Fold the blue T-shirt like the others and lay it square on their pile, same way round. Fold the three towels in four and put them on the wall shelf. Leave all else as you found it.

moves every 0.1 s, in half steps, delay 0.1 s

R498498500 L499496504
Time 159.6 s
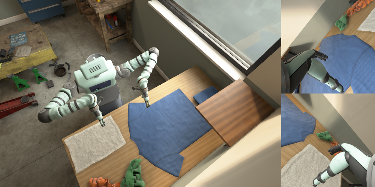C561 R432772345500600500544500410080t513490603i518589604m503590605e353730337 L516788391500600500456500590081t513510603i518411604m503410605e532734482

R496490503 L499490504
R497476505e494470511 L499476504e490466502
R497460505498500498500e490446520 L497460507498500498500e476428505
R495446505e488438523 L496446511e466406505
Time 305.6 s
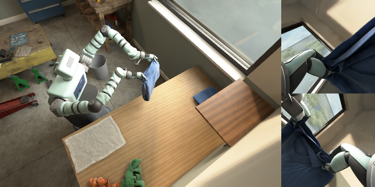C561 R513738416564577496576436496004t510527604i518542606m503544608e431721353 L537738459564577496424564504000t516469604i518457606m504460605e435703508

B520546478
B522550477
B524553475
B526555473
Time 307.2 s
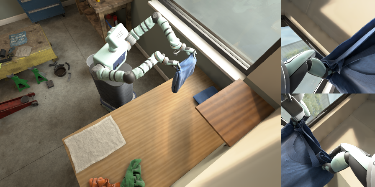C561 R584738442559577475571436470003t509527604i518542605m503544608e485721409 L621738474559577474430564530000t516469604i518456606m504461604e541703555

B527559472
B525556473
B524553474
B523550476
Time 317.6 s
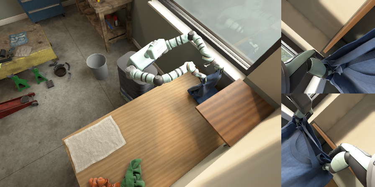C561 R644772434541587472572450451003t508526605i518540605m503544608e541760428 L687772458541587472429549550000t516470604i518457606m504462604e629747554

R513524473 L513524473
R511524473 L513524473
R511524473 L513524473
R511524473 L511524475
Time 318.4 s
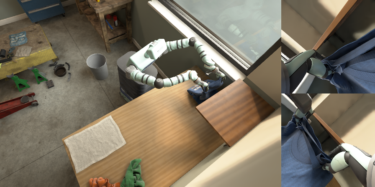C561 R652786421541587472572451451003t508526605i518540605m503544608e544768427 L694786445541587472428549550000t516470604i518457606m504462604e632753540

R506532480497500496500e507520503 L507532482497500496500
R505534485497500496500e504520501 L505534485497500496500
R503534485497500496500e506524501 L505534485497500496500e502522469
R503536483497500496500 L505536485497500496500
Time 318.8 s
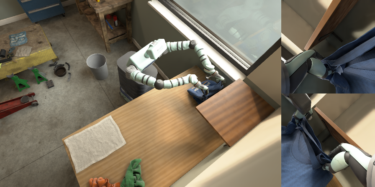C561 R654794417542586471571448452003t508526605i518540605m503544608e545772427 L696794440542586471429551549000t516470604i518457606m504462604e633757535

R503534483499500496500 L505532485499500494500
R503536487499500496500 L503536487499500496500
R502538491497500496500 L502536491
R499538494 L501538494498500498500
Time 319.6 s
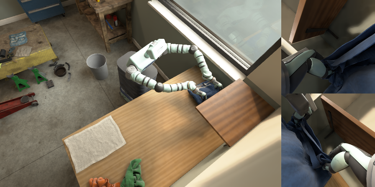C561 R657811411545584469569445453003t508526605i518541605m503544608e546783426 L699812435545584469431555548000t516470604i518457606m504462604e634767528

R497518496 L500518498
R496504501
Li495532479
hold
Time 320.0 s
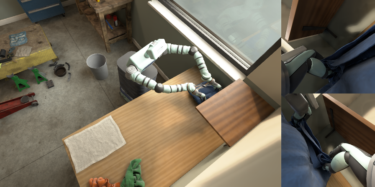C561 R657815411546583469569445453003t509526605i518541605m503544608e546786427 L699815435545583469432555548000t516470604i518457606m504462604e635770526

hold
hold
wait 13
B501500500
B507498500
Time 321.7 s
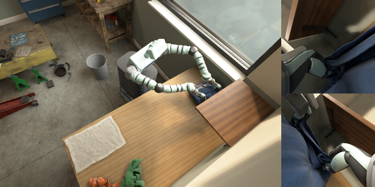C561 R657815411546583469569445453003t509526605i518541605m503544608e546786427 L699815435545584469431555548000t516470604i518457606m504462604e635770526

B518495500
L499502496500500500500 B529493500
B538491500
B545489500
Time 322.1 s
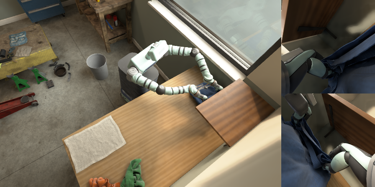C561 R662815403546583469568445453003t508526605i518541605m503544608e550786420 L704815427545583469432555548000t516470604i518457606m504462604e639771519

B548488500
L496494501 B550487500
B549487500
B545489500
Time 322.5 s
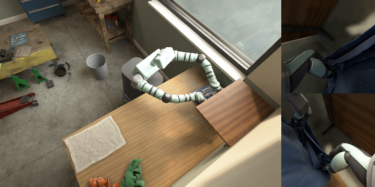C561 R673815384545583469569445453003t509526605i518541605m503544608e561786402 L715815408545583469431555548000t516470604i518457606m504462604e650770501

B539491500
B530492500
B520494500
B509498500
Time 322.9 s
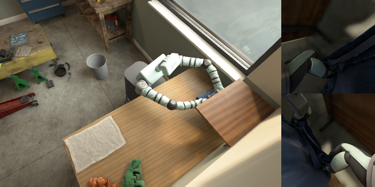C561 R682816369545584469569445452003t508526605i518541605m503544608e570786386 L724816393545584469431555548000t516470604i518457606m504462604e659770487

hold
hold
hold
hold
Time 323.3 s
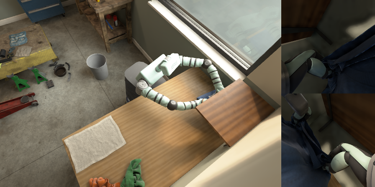C561 R682815369546583468569445453003t508526605i518541605m503544608e571786384 L724815393545583468432555547000t516470604i518457606m504462604e660770485

hold
hold
hold
hold
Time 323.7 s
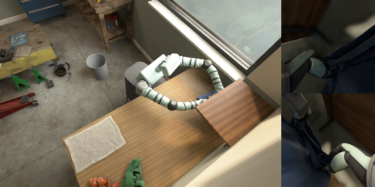C561 R682815369545583469569445453003t508526605i518541605m503544608e572786384 L724815393545583469431555548000t516470604i518457606m504462604e660770484

hold
hold
L496496501
hold
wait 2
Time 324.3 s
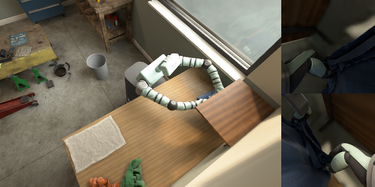C561 R682815369545583469569445453003t508526605i518541605m503544608e572786384 L724815393545583469431555548000t516470604i518457606m504462604e660770484

hold
hold
hold
hold
hold
hold
hold
hold
hold
hold
hold
hold
hold
hold
Li495532479
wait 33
R496500499 L498502498
R497506496 L500506498
R499510496 L501508496
R499508496 L501508496
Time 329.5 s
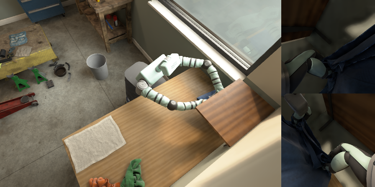C561 R683817368545583469569445453003t508526605i518541605m503544608e572787385 L724817392545583469431555548000t516469604i518457606m504462604e660771484

R497508496 L500508498
R497510496 L500508498
R499510496 L499510496
R499508496 L501510496
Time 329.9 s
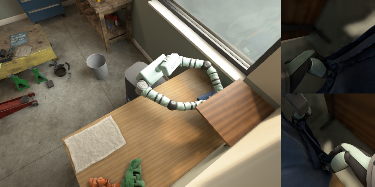C561 R683819368546583469569445453003t509527605i518541605m503544608e572788386 L725819392545583469431555548000t516469604i518457606m504462604e660773483

R497504496i495471480
hold
hold
hold
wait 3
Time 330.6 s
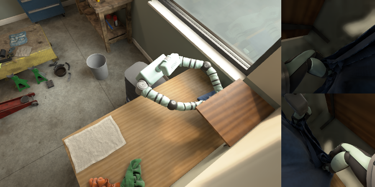C561 R683820367546583469569445452003t509527605i518541605m503544608e573789386 L725820391545583469431555548000t516469604i518456606m504461604e660774482

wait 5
R496504501 L498502500
R496506501 L498506500
hold
R496502499 L498502500
hold
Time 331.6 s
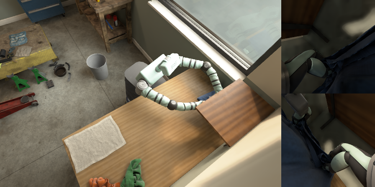C561 R683821367546583469568445453003t509527605i518541605m503544608e573790386 L725821391545583469431555548000t516469604i518456606m504461604e660774481

hold
hold
R496504501 L500504500
R496508501 L500508500
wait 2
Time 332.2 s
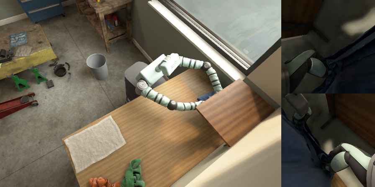C561 R683822367546583469568445453003t509527605i518541605m503544608e573790386 L725821391545583468431555548000t516469604i518456606m504461604e660775481

hold
R498506500 L498506500
R498508500 L498508500
hold
L500504500
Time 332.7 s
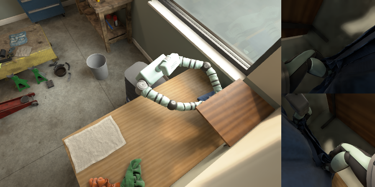C561 R683822367546583469568445453003t509527605i518541605m503544608e573791387 L725822391545583468432555548000t516469604i518456606m504461604e660776481

hold
hold
hold
hold
R498502498
L500504502
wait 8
B498500500
B489503500
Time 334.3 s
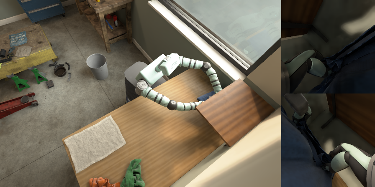C561 R683823367546583469568445453003t509527605i518541605m503544608e573791387 L725822391545583468432555548000t517469604i518456606m504461604e660776481

B475507500
B464510500
Ri495470480 B460511500
B466509500
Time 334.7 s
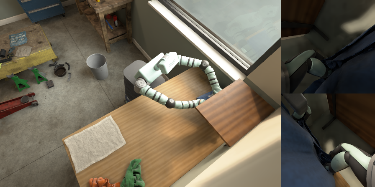C561 R679823374546583469568445452003t509527605i519542606m503544608e568791395 L720823399545583469432555548000t517469604i518456606m504461604e655775490

B479505500
L502510491
Rt510546472
hold
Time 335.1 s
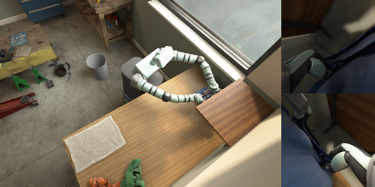C561 R673822386546583468568444453003t509527605i518542606m503544608e563791405 L714822410546583468432556547000t517469604i518456606m504461604e650776498

R495496505
hold
hold
hold
